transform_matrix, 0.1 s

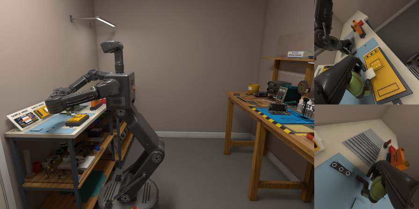R 505 -214 22, 0 0 -100, 7 -100 0, 6, tips 17 31 106, 18 62 107, 6 43 74, -10 40 65, -21 39 60. L 414 14 63, 0 0 -100, -5 100 0, 15, tips 17 -26 107, 17 -66 108, 6 -45 63, -10 -43 56, -22 -42 51. Base. Camera -300 1425 518, 4 -97 -25, -100 -4 -1
right matrix: 0.997 0.075 -0.003 0.505 0.075 -0.997 0.000 -0.214 -0.003 0.000 -1.000 0.022; gripper: 0.006; thumb: 0.017 0.031 0.106; index: 0.018 0.062 0.107; middle: 0.006 0.043 0.074; ring: -0.010 0.040 0.065; little: -0.021 0.039 0.060
left matrix: -0.999 -0.048 -0.004 0.414 -0.048 0.999 0.001 0.014 0.004 0.001 -1.000 0.063; gripper: 0.015; thumb: 0.017 -0.026 0.107; index: 0.017 -0.066 0.108; middle: 0.006 -0.045 0.063; ring: -0.010 -0.043 0.056; little: -0.022 -0.042 0.051
base: 0.000 0.000 0.000

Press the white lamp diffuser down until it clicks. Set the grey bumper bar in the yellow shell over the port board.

right matrix: 0.999 0.047 -0.001 0.508 0.047 -0.999 -0.001 -0.218 -0.001 0.000 -1.000 0.010; gripper: 0.007; thumb: 0.017 0.031 0.107; index: 0.017 0.062 0.107; middle: 0.006 0.044 0.075
left matrix: -0.999 0.039 -0.005 0.393 0.039 0.999 0.002 -0.013 0.005 0.002 -1.000 0.056; gripper: 0.000; thumb: 0.017 -0.031 0.104; index: 0.018 -0.059 0.105; middle: 0.006 -0.044 0.063; ring: -0.010 -0.043 0.055; little: -0.021 -0.041 0.051
